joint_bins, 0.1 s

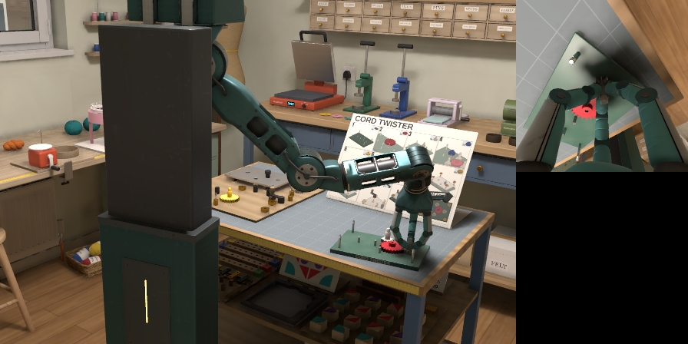R joints 67 39 64 37 -88 112, 348 -457 40, -1 0 -100, -100 -8 1, 8, tips 0 -10 152, 12 7 151, -11 7 151. Torso joints 720. Base. Camera -1104 -643 651, 88 37 -29, 40 -92 2

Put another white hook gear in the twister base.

128 128 128 128 128 128 0 128 120 133 141 134 136 115 133 135 128 128 128 128
